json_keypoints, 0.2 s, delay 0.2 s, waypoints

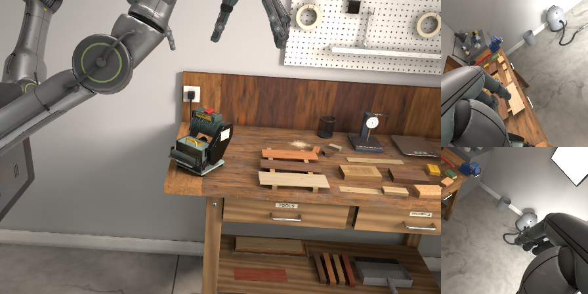R 708 48 1613, 0 0 -100, 100 0 0, 114, tips 18 -13 147, 25 124 148, 5 125 149, -15 125 145, -33 123 122. L 428 467 1483, 0 0 -100, -100 0 0, 83, tips 18 13 147, 18 -124 147, 7 -52 89, -12 -48 79, -26 -47 71. Camera 666 -901 1816, 0 90 -44, 100 3 6
{"right": {"points": [708.3, 48.0, 1733.3, 641.0, 47.8, 1613.5, 775.2, 47.7, 1613.2], "thumb": [17.7, -12.6, 147.0], "index": [25.1, 124.1, 148.4], "middle": [4.7, 124.6, 149.1], "ring": [-14.9, 125.1, 144.7], "little": [-33.4, 122.9, 122.4]}, "left": {"points": [428.2, 467.1, 1602.7, 376.4, 467.0, 1482.8, 479.5, 466.9, 1482.6], "thumb": [17.9, 12.9, 146.9], "index": [18.0, -123.8, 147.4], "middle": [7.1, -52.2, 88.8], "ring": [-12.0, -47.9, 79.0], "little": [-25.6, -46.6, 71.1]}}

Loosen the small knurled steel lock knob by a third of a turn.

{"right": {"points": [708.5, 47.9, 1733.7, 641.3, 47.8, 1613.7, 775.5, 47.8, 1613.6]}, "left": {"points": [489.8, 561.0, 1565.2, 436.4, 532.2, 1453.0, 521.5, 543.0, 1443.0], "thumb": [18.1, 2.4, 148.2], "index": [18.1, -106.5, 149.4], "middle": [7.0, -52.3, 88.7], "ring": [-12.0, -48.0, 79.4], "little": [-25.3, -46.6, 70.9]}}
